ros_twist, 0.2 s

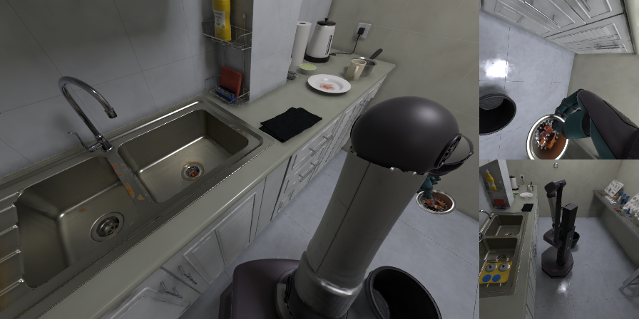R 342 -438 830, -45 -54 -71, 88 -13 -46, 0, tips 15 40 125, 22 52 122, 5 52 122, -10 40 66, -21 39 59. Base. Head 2 48. Camera 20 155 1335, 67 2 -74, 4 -100 0

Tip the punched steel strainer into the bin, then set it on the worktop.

twist: {linear: {x: -0.169, y: -0.158, z: -0.086}, angular: {x: -0.28, y: 0.03, z: 0.04}}
gripper: {position: 0.000}
thumb: {thumb_x: 0.000, thumb_y: 0.000, thumb_z: 0.000}
index: {index_x: 0.000, index_y: 0.000, index_z: 0.000}
middle: {middle_x: 0.000, middle_y: 0.000, middle_z: 0.000}
ring: {ring_x: 0.000, ring_y: 0.000, ring_z: 0.000}
little: {little_x: 0.000, little_y: 0.000, little_z: 0.000}
cmd_vel: {linear: {x: 0.000, y: 0.000}, angular: {z: 0.00}}
head: {pan: 0.00, tilt: 0.00}
